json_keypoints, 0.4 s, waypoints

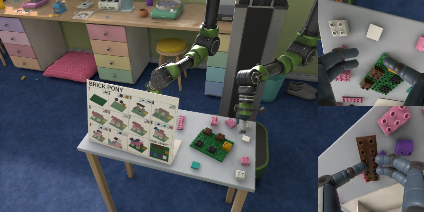R 371 -436 45, -1 -1 -100, 51 86 -1, 14, tips 0 -16 129, 12 15 131, -12 16 131. L 429 -13 60, 0 0 -100, 99 10 0, 43, tips 0 31 129, 12 -29 131, -12 -29 131. Base. Camera 1244 -96 848, -72 -26 -65, -30 95 -5
{"right": {"points": [371.8, -435.2, 165.4, 362.0, -451.1, 45.7, 379.7, -421.5, 45.2], "thumb": [0.0, -16.1, 129.2], "index": [11.5, 15.2, 130.7], "middle": [-11.5, 15.7, 130.7]}, "left": {"points": [429.2, -12.5, 179.6, 460.7, -9.5, 59.7, 398.1, -16.0, 59.6], "thumb": [0.0, 30.7, 129.3], "index": [11.5, -29.2, 130.7], "middle": [-11.5, -29.4, 130.8]}, "base": [0.0, 0.0, 0.000]}

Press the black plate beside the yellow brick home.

{"right": {"points": [376.4, -338.5, 170.8, 376.2, -349.6, 50.9, 376.5, -329.6, 50.7], "thumb": [0.0, -10.1, 126.2], "index": [11.5, 10.8, 128.3], "middle": [-11.5, 11.1, 128.2]}, "left": {"points": [353.6, 56.7, 188.3, 384.1, 64.4, 68.2, 322.9, 48.7, 68.3], "thumb": [0.0, 30.8, 129.3], "index": [11.5, -29.1, 131.1], "middle": [-11.5, -29.9, 131.1]}, "base": [0.1, 0.0, 0.000]}
